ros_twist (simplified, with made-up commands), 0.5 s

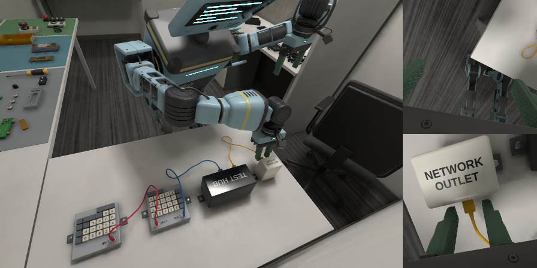R 585 18 61, 16 -4 -99, -28 -96 -1, 32. L 429 216 311, 0 0 -100, 0 -100 0, 110. Base. Camera 776 -466 628, -53 44 -73, 58 81 8

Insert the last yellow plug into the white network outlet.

right_twist: {linear: {x: -0.054, y: 0.012, z: 0.143}, angular: {x: 0.00, y: 0.00, z: 0.00}}
right_gripper: {position: 0.053}
left_twist: {linear: {x: 0.000, y: 0.000, z: 0.000}, angular: {x: 0.00, y: 0.00, z: 0.00}}
left_gripper: {position: 0.110}
cmd_vel: {linear: {x: 0.000, y: 0.000}, angular: {z: 0.000}}
